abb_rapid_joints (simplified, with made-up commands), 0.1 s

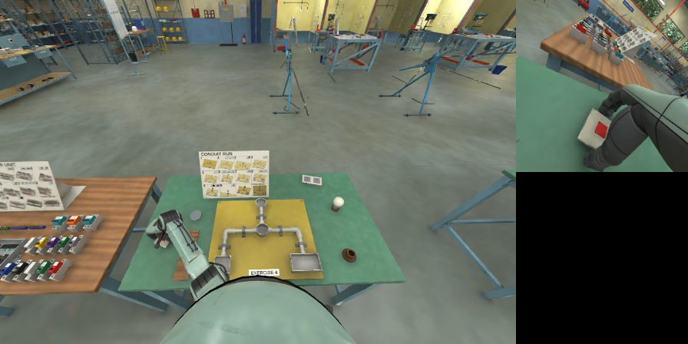R joints -43 25 65 20 -58 -35, 505 497 7, 0 0 -100, 32 95 0, 88, tips 20 2 149, 31 110 150, 8 110 150, -13 48 79. Torso joints 780. Base. Head 0 45. Camera 111 0 891, 71 0 -71, 0 -100 0
MoveAbsJ [-42.7,25.5,64.8,20.1,-58.2,-34.7], v10, fine, tool0;
g_MoveTo 88.2;
Set_thumb [19.6,2.5,148.9];
Set_index [31.1,109.9,150.4];
Set_middle [8.3,109.7,149.7];
Set_ring [-13.3,48.5,79.4];
Set_torso [779.9];
Set_base [0.0,0.0,0.0];
Set_head [-0.1,44.9];

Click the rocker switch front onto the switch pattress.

MoveAbsJ [-42.7,25.4,64.8,20.1,-58.3,-34.7], v10, fine, tool0;
g_MoveTo 80.5;
Set_thumb [19.6,6.4,148.9];
Set_index [31.2,106.9,150.4];
Set_middle [8.3,104.9,149.7];
Set_ring [-13.3,48.6,79.4];
Set_base [-0.2,0.0,0.0];
